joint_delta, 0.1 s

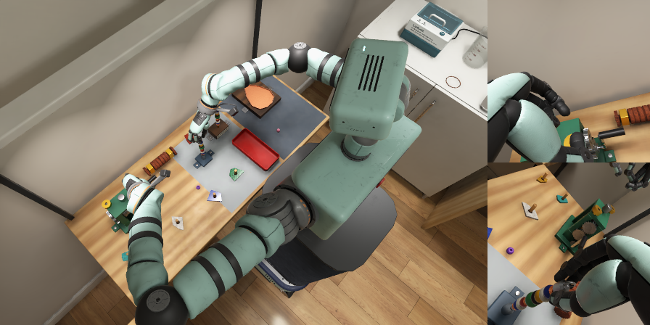R joints 76 17 -67 80 102 -67 0, 428 136 996, 0 -1 -100, 1 100 -1, 11, tips 13 30 105, 20 52 105, 5 55 105. L joints 47 111 -64 129 66 -34 97, 409 379 1054, 13 -35 -93, -93 -36 0, 14, tips 14 -21 90, 14 -58 92, 6 -36 62. Torso joints 323. Base. Camera -21 432 1970, 26 -31 -91, -71 -70 3

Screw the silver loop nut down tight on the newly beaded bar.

R514524453599285525890495t500505500i500500500m500500499 L500500500498502501497501t500500500i500500500m500500499 B500500500
